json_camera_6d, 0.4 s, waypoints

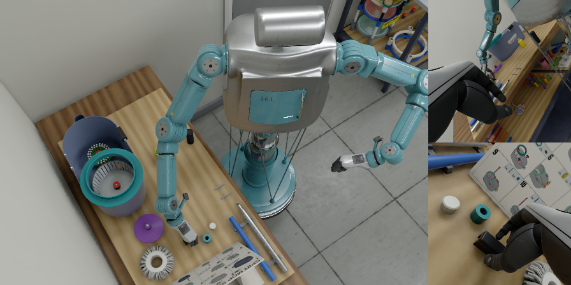R -98 387 1757, 1 46 89, 61 70 -37, 20, tips 15 23 124, 15 71 125, 6 44 74. L 479 107 1701, -32 45 83, 94 7 32, 2, tips 15 -34 124, 16 -59 125, 6 -44 74. Base. Camera 1775, -2 -46 -89
{"right": {"position": [-0.098, 0.387, 1.757], "rotation": [0.790, -0.550, 0.271, 0.612, 0.700, -0.367], "gripper": 0.020, "thumb": [0.015, 0.023, 0.124], "index": [0.015, 0.071, 0.125], "middle": [0.006, 0.044, 0.074]}, "left": {"position": [0.479, 0.107, 1.701], "rotation": [-0.086, -0.889, 0.451, 0.943, 0.073, 0.324], "gripper": 0.002, "thumb": [0.015, -0.034, 0.124], "index": [0.016, -0.059, 0.125], "middle": [0.006, -0.044, 0.074]}, "base": [0.000, 0.000, 0.000]}

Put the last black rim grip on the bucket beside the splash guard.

{"right": {"position": [-0.098, 0.388, 1.759], "rotation": [0.791, -0.548, 0.272, 0.611, 0.700, -0.368], "gripper": 0.016, "thumb": [0.015, 0.027, 0.124], "index": [0.015, 0.066, 0.126], "middle": [0.006, 0.044, 0.074]}, "left": {"position": [0.479, 0.107, 1.701], "rotation": [-0.086, -0.889, 0.451, 0.943, 0.073, 0.324], "gripper": 0.002, "thumb": [0.015, -0.035, 0.124], "index": [0.015, -0.059, 0.125], "middle": [0.006, -0.044, 0.074]}, "base": [0.000, 0.000, 0.000]}
